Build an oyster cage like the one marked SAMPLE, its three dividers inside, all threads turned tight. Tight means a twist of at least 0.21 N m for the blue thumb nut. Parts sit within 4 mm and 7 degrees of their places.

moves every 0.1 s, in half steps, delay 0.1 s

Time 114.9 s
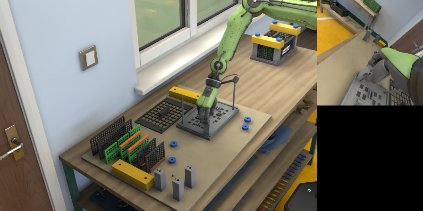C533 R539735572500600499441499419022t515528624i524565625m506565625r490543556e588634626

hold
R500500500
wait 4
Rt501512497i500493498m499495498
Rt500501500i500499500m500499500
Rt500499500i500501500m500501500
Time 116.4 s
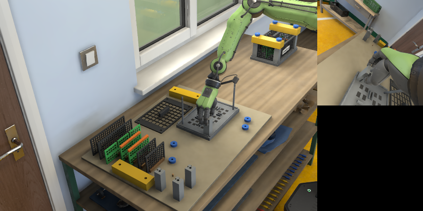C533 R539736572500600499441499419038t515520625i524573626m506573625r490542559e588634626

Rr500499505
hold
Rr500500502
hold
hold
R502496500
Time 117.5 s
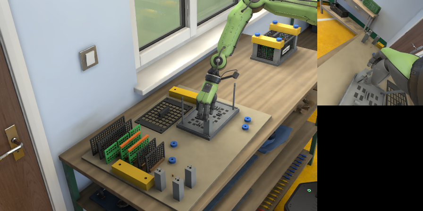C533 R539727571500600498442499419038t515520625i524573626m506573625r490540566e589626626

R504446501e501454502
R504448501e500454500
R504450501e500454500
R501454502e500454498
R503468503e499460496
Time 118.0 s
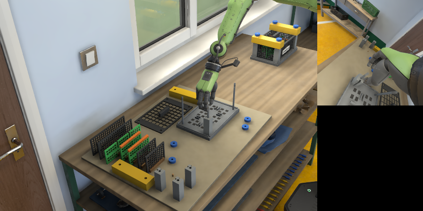C533 R539714571500600498442499419038t515520625i524573626m506573625r490540566e589614626

hold
R502498500
hold
hold
hold
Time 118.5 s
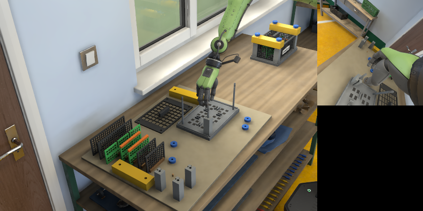C533 R539713572500600499441499419038t515520625i524573626m506573625r490540566e588611626

R500498498 B501500500
B509500500
B523500500
B538500499
B549500498
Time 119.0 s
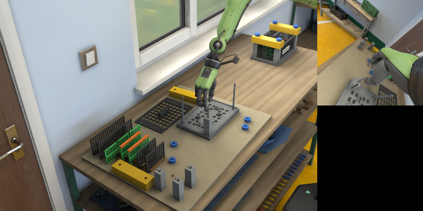C533 R534712566499600499441499419038t515520625i524573626m506573625r490540566e583611619

B557500497
B561500497
B559500498
B552500498
B542500499
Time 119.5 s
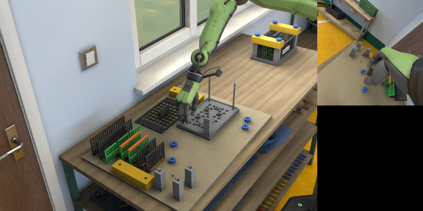C533 R515713542500600499441499419038t515520625i524573626m506573625r490540566e565611597

B529500499
B513500500
hold
hold
hold
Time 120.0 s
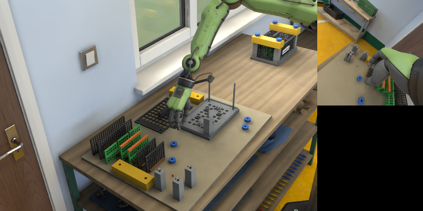C533 R510712538500600499441499420038t515520625i524573626m506573625r490540566e560611591

hold
hold
hold
hold
hold
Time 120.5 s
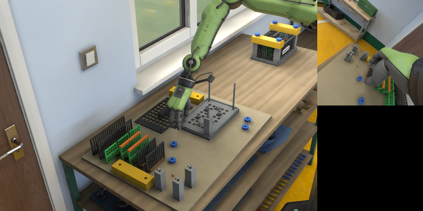C533 R510713537500600499441499419038t515520625i524573626m506573625r490540566e560611591

hold
hold
R503490478t500497500i500503500m500503500
R507478456500500498500
R510464433
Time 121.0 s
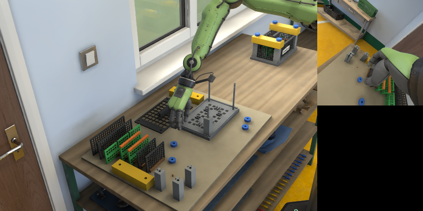C533 R511710533500600499441500419042t514518625i524576626m506575626r490540566e559609587

R514458417
R516454407
R516454409500502500500
R516456415500502500500
R516462426
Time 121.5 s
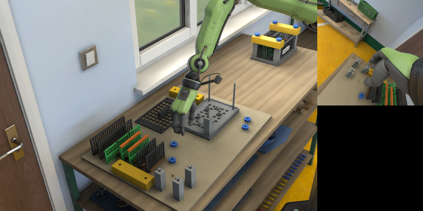C533 R514699511501600500440501420044t514517625i524576626m506576626r490540566e560597567

R514468442500502502500
R509478461
R505486481
hold
hold
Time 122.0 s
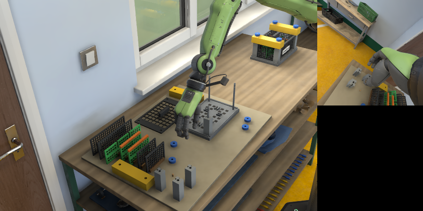C533 R516694501500600500439500421044t514517625i524576626m506576626r490540566e562593559

hold
R502500500
R502506500e500506500
R500516500e500516500
R500530500e500530500
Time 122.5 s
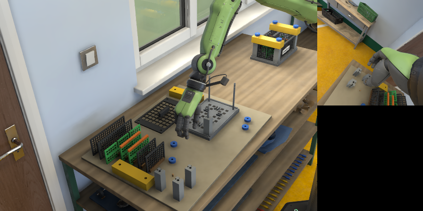C533 R516696502500600500439500421044t514517625i524576626m506576626r490540566e562594559

R500542500e500540498
R500550498e499546496
R500556498e500550492
R500554498e499548494
R498550500e499548498
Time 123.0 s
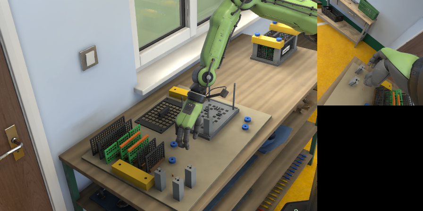C533 R517709502500600501439501421044t514517625i524576626m506576626r490540566e562606558

R498546500e500546500
R500544500e500544502
R500546498e500546500
R500546498e500546500
R500548500e500546500
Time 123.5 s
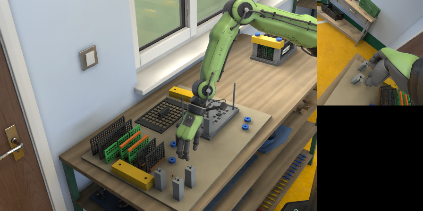C533 R516721502500600501439501421044t514517625i524576626m506576626r490540566e562618558

R500548500e500546500
R500550500e500546498
R500548500e500546498
R499546498e500546500
R499542498e500544502
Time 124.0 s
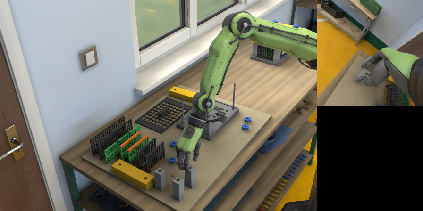C533 R516734502500600501439501421044t514517625i524576626m506576626r490540566e562631558

R500534500e502540509
R500522500e500528508
hold
hold
hold
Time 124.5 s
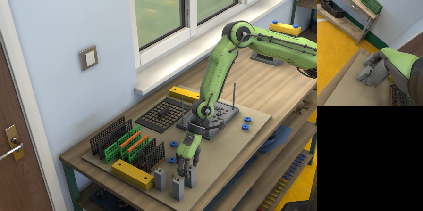C533 R516739501500600500439500421044t514517625i524576626m506576626r490540566e562637559

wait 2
Rt501506500i500495500m500495500
Rt501513500i500487500m500488500
Rt500513500i500487500m500488500
Rt500503499i500498499m500498499
Rt501509497i499496498m500497498r500500499
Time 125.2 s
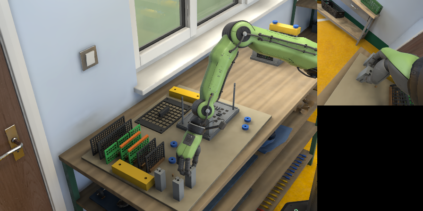C533 R516739501500600500439500421024t515527625i524566626m506566626r490540566e562637559

Rt502517495i499492498m500493497r500500497
Rt502521494i498489498m500490497
Rt502519494i498489497r500500497
Rt501513497i499492498m499493498r500500497
hold
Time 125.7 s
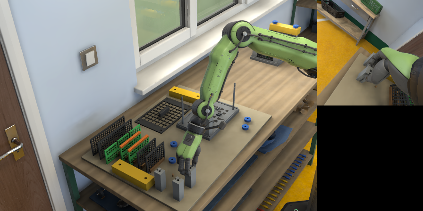C533 R516739502500600500439500421022t515529624i523566626m507566625r490540562e562637559

Rr500500497
Rm500494498
R500492500r500501497e500494502
R500480500e500480502
R502466500e500466500
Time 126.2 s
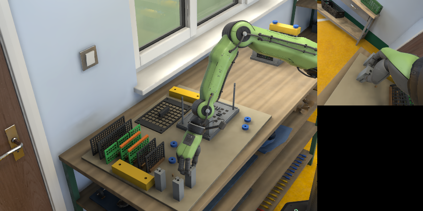C533 R516738502500600500439500421023t515528624i524566626m506566625r490541558e562635559

R502452500r500501499e501456504
R502442500e500450508
R502440500e502450509
R502444500t502514496r500501499e501450506
R502452500e500454500
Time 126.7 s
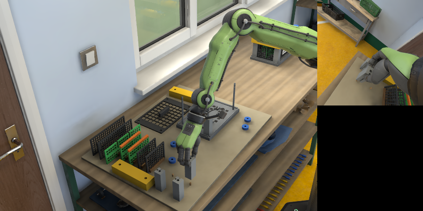C533 R516725501500600499440499420023t515528624i524566626m506566625r490542556e562622560

R502454500e500454500
R500452500e500454500
R500450500e500454502
R502450500e500454502
R502452500e500454502
